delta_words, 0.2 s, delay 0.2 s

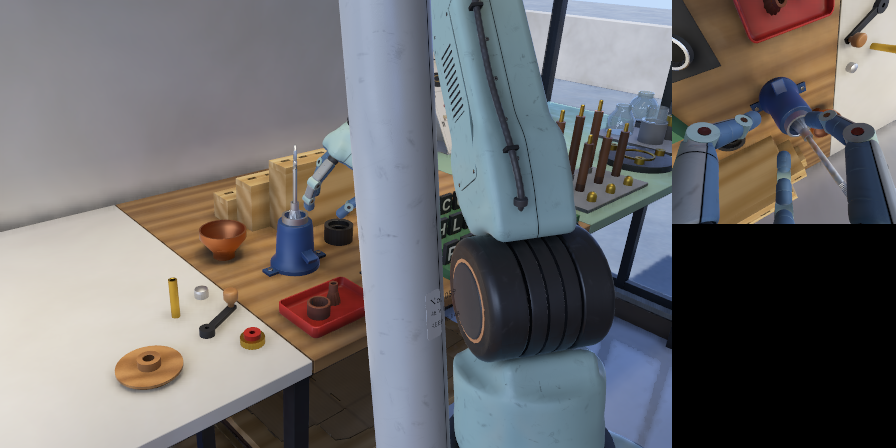R -12 418 1005, -42 91 5, -90 -42 12, 57, tips 0 -38 147, 31 17 147, -31 18 146. Base. Camera 552, 1 42 91, 100 -3 0

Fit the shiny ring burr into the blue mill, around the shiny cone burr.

R right 97 down 30 near 20 tipnear 1 cw 6 tipright 2 close 2t500502500i500500500m500500500
